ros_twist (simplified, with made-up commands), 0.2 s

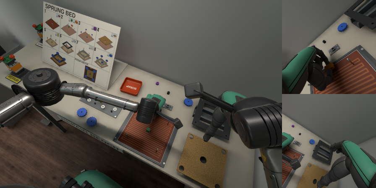R 494 -245 241, 0 0 -100, 100 0 0, 96, tips 15 -12 123, 21 106 124, 4 106 125, -13 107 122, -28 104 102. L 542 -74 15, 2 2 -100, -100 -8 -2, 3, tips 17 -34 106, 18 -58 108, 7 -45 62, -10 -43 56, -22 -41 51. Base. Camera 240 -152 603, 49 26 -83, 52 -85 4

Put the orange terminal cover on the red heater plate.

right_twist: {linear: {x: 0.000, y: 0.000, z: 0.000}, angular: {x: 0.00, y: 0.00, z: 0.00}}
right_gripper: {position: 0.096}
right_thumb: {thumb_x: 0.000, thumb_y: 0.000, thumb_z: 0.000}
right_index: {index_x: 0.000, index_y: 0.000, index_z: 0.000}
right_middle: {middle_x: 0.000, middle_y: 0.000, middle_z: 0.000}
right_ring: {ring_x: 0.000, ring_y: 0.000, ring_z: 0.000}
right_little: {little_x: 0.000, little_y: 0.000, little_z: 0.000}
left_twist: {linear: {x: 0.000, y: -0.002, z: -0.005}, angular: {x: 0.00, y: 0.00, z: 0.00}}
left_gripper: {position: 0.000}
left_thumb: {thumb_x: 0.000, thumb_y: 0.000, thumb_z: 0.000}
left_index: {index_x: 0.000, index_y: 0.000, index_z: 0.000}
left_middle: {middle_x: 0.000, middle_y: 0.000, middle_z: 0.000}
left_ring: {ring_x: 0.000, ring_y: 0.000, ring_z: 0.000}
left_little: {little_x: 0.000, little_y: 0.000, little_z: 0.000}
cmd_vel: {linear: {x: 0.000, y: 0.000}, angular: {z: 0.00}}
